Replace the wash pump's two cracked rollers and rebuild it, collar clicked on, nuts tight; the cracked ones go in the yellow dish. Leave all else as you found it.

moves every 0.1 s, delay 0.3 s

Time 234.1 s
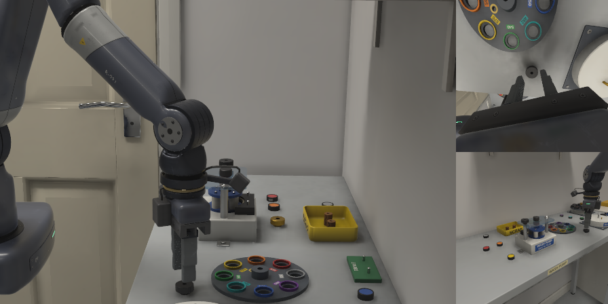C516 R481617489500600500537500407036e426502517

hold
hold
R500501500
R501508500500501500500
R501514500
R500515500
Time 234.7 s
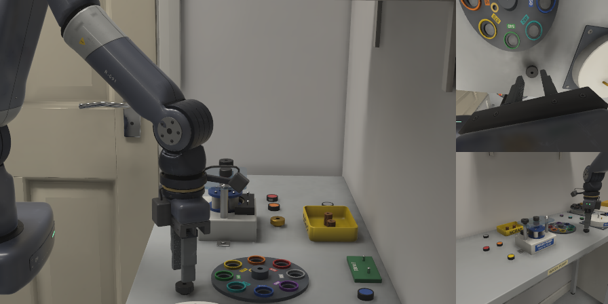C516 R481617490500600500537500407036e426502517

R499511500
R499506500
hold
hold
R499499500500500499487
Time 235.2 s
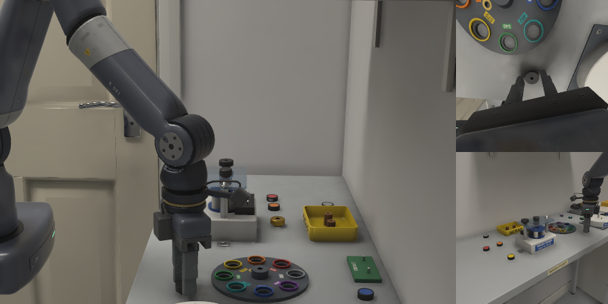C516 R481624489500600500536500407036e430504515

hold
hold
hold
hold
hold
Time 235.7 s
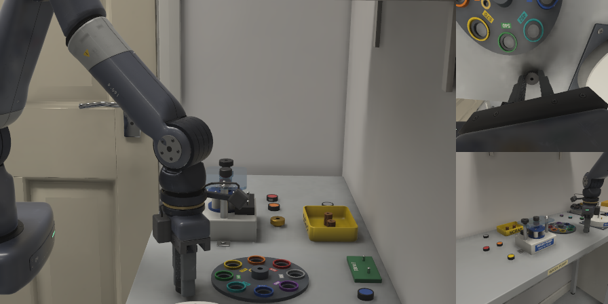C516 R481624489500600500536500407027e429504515

hold
hold
R500500501
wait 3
R500489501500492500500
R500477503500485500500
R503467510500482500500
R505463518500481500500
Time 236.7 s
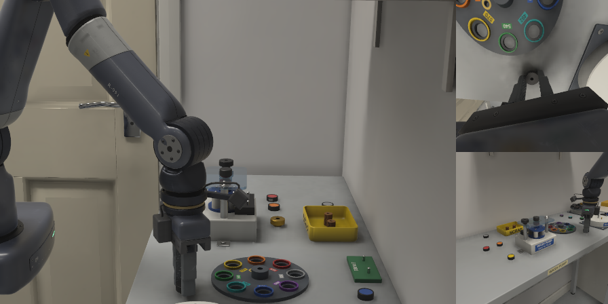C516 R481622490500600500541500409027e429503516

R507465526500481500500
R508470531500481500500
R509476535500482500500
R510478538500482500500
R510479539501481500500
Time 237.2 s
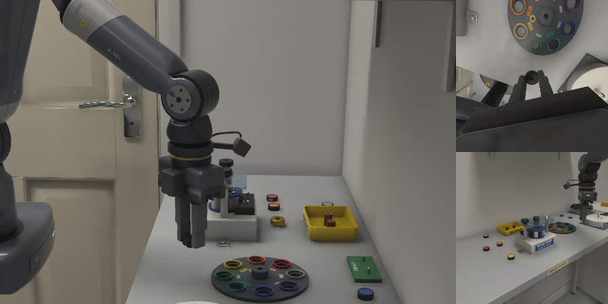C516 R484605500500600500569500428027e421497525

R511481539501481500500
R511482539500481500500
R511482540500481500500
R510484540501482500500
R510488540501482500500
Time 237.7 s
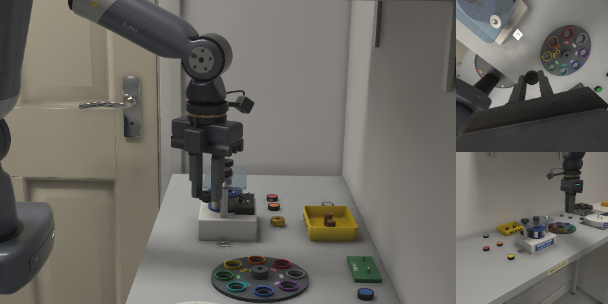C516 R490594522500600500590500456027e418494534

R509496535500482500500
R508504530500481500500
R505511519501481500500
R502515509501483500500
R500510502501490500500
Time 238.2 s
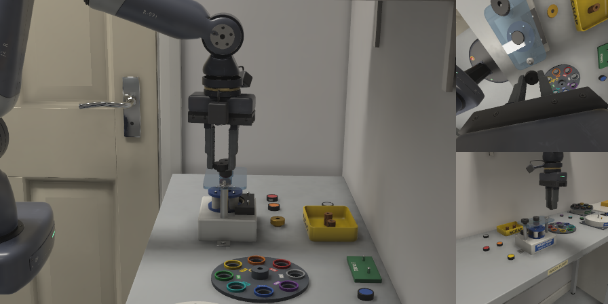C516 R495590542500600499599500490027e419495540

hold
hold
hold
hold
hold
R500500500
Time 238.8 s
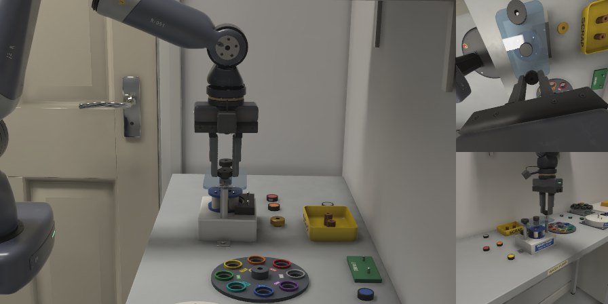C516 R496594544500600500600500506027e422496541

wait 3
R499500499
R499501498
R499502498
R499502498
R499502499
R499503500
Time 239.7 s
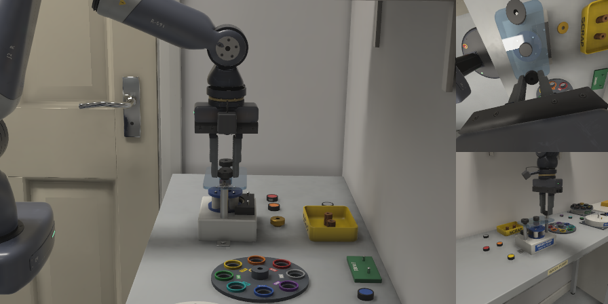C516 R496595544500600500600500506027e422496541

R499502500
hold
hold
hold
hold
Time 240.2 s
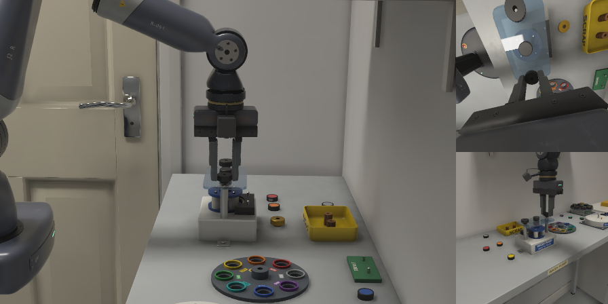C516 R496596543500600500600500506026e423496541

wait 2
R499499500500504500500
R499499500500523500500
R499499500500543500500
R499499500500553500500
R499499500500555500500
R499499500499555500500
R500499500499555500500
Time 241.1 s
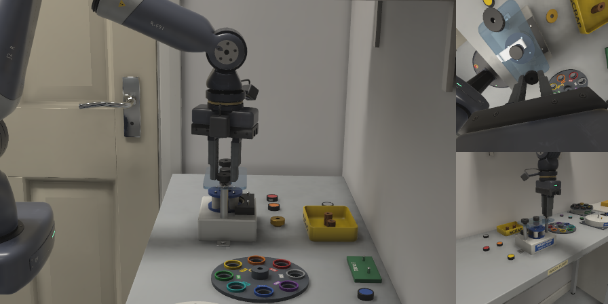C516 R496596543500600501589500454026e422496541

R500499500500556500500
R500499500500556499500
R500499500500556499500
R500499500499555500500
R500499500499555500500
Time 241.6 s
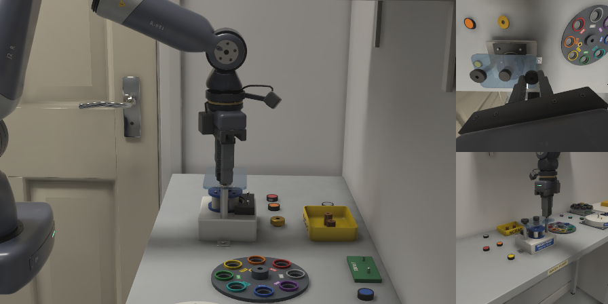C516 R495596544500600500507500400026e422496541

R500500500499556499500
R500499500499555499500
R500499500500555500500
R500499499500555500500
R500499499500556500500
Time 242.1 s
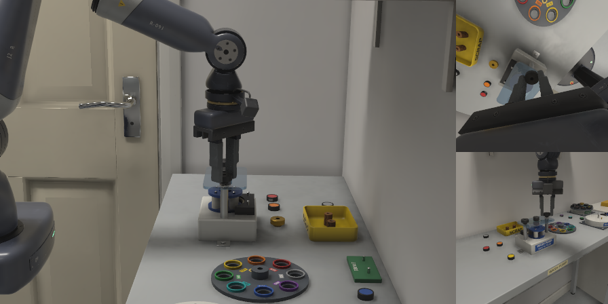C516 R496596544500600500418500442026e422496541

R500499499499556500500
R500499499499556500500
R500499499499555500500
R500499499500555500500
R500499499500556500500
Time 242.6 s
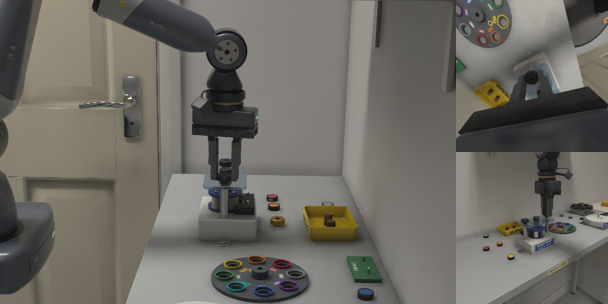C516 R496596544500600500405500531026e422496541

R500499499499552500500
R499499499499533500500
hold
hold
hold
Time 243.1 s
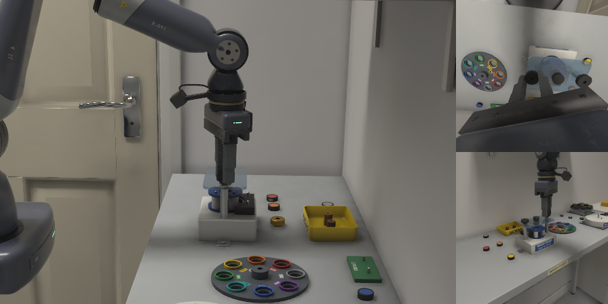C516 R496596544499600500474500596026e423497541

R499499499500478500510
R499499499500456500506
R499499499500448500500
R499500500501447500500
R499500500501446500500
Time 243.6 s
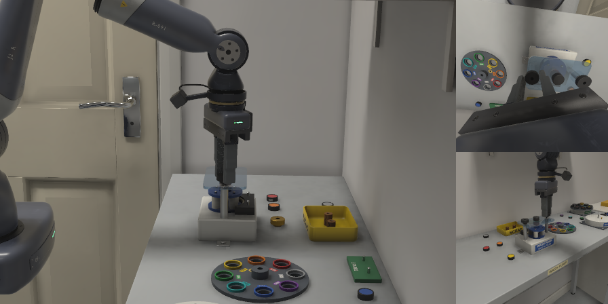C516 R496596544499600499446500584032e423497541

R499500499501446500500
R499499499500447500500
R499499500500447500500
R499499500501447500500
R500499500501447500500
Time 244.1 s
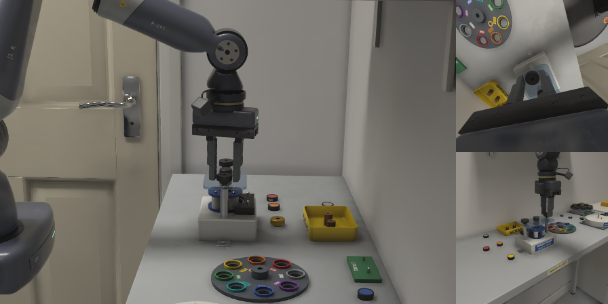C516 R496596543500600499400500501032e423496541

R500500499500447500500
R499500500500446500500
R499500500501447500500
R499499500501447500500
R500499499500447500500
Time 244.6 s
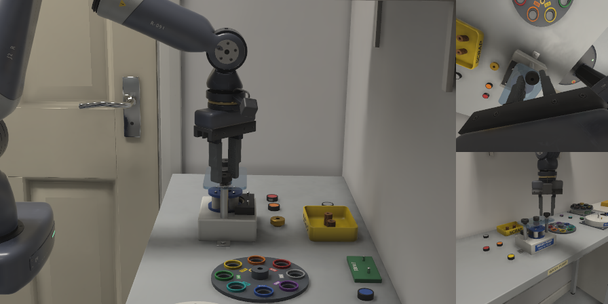C516 R496596544500600500444500417032e422496541

R500499499500447500500
R499499500500446500500
R499500500501447500500
R499500500501447500500
R499500499500447500500
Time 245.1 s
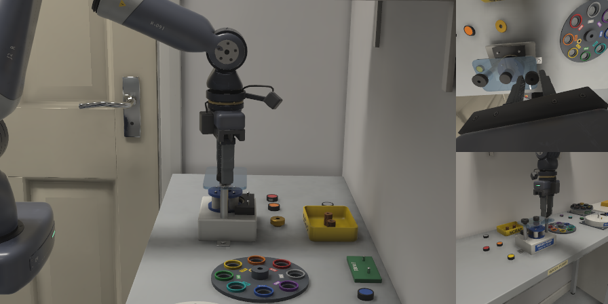C516 R496596544500600500539500408032e422496541

R499499499500446500500
R499499499500447500500
R499499499500447500500
R499499500500447500500
R500499500501447500500
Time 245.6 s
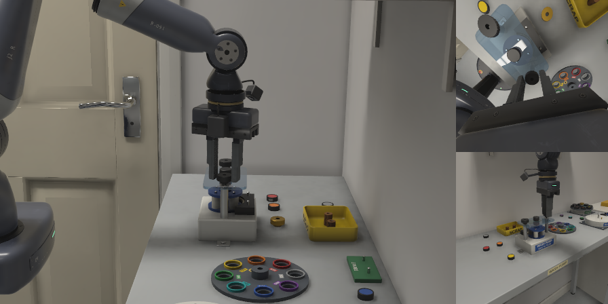C516 R496596544500600500596500473032e422496541

R500500500501447500500
R499500499500446500500
R499500499500450500500
R499499500500469500500
R499499500500492500491
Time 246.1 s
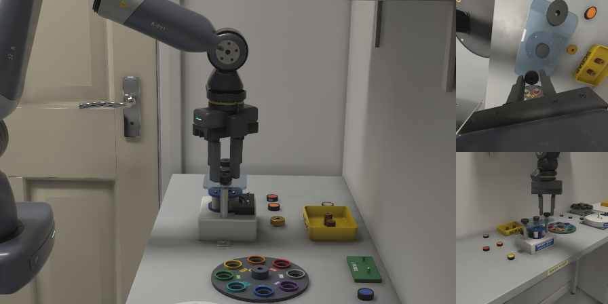C516 R496596544499600500568500573032e423497541

R499500500500520500500
R500500499500542500500
R500500499500551500500
R500500499500554499500
R500500499499554499500
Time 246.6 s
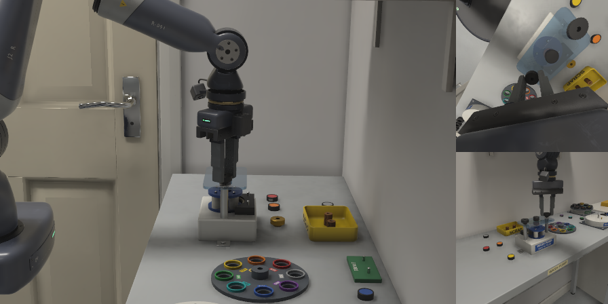C516 R496596544499600500571501570027e423497541

R500500499499553500500
R500500499500554500500
R500500500500553500500
R500500500500553500500
R500500499500553500500
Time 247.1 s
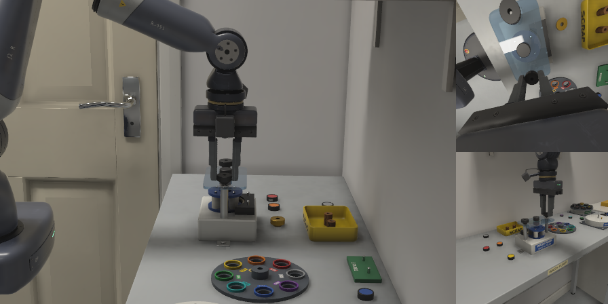C516 R496596544500600500598500479027e422496541

R500500499500553500500
R500500499499554500500
R500500499499553500500
R500500499499553500500
R500500499500554499500
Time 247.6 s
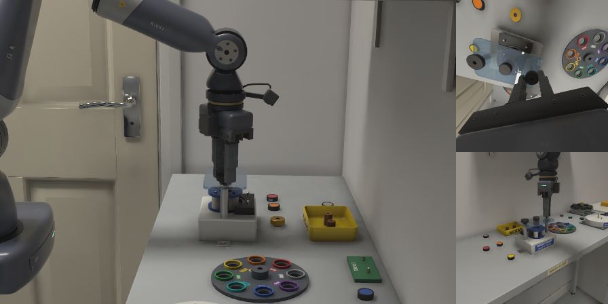C516 R496596544500600500536500407027e422496541

R500500499499553499500
R500500499499553500500
R500500500500553500500
R500500500500553500500
R500500499499553500500
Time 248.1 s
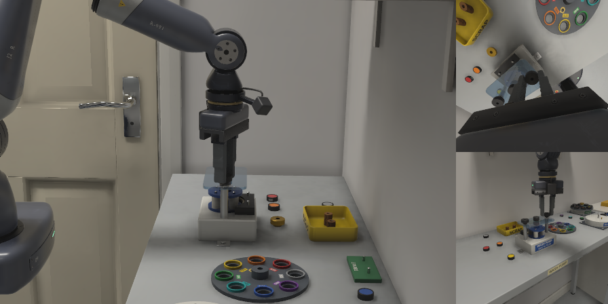C516 R496596544500600500441500419027e422496541

R500500499499554500500
R500500499499554500500
R500500500500553499500
R500500500499553499500
R500500500499553500500
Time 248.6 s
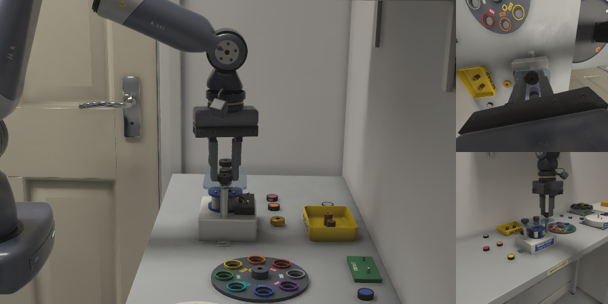C516 R496596544500600500400500504027e423497541

R500500499500553500500
R500500499500554499500
R500500499499549499500
R500500500500531500500
R500500499500511500500
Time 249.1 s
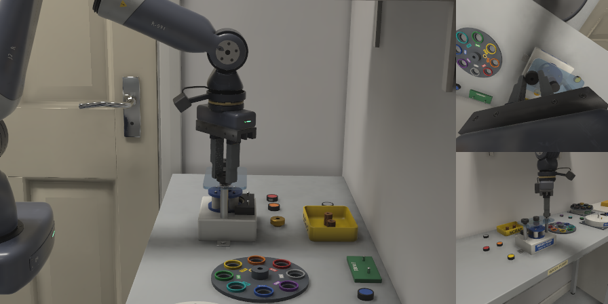C516 R496596544499600500440500580027e423497541

hold
hold
R500500499500478499510
R500500499500456499506
R499500500500447500500
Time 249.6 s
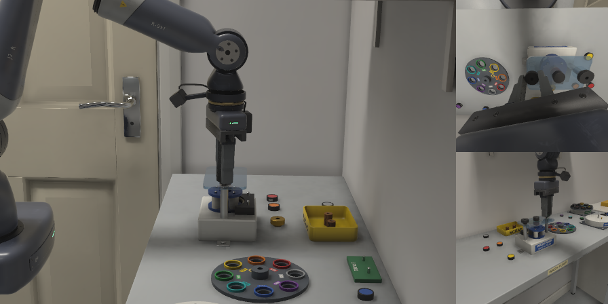C516 R496596544499600500475500597027e423497541

R499499500500446500500
R499499500500446500500
R499499499500447500500
R500499499501448500500
R500500499501448500500
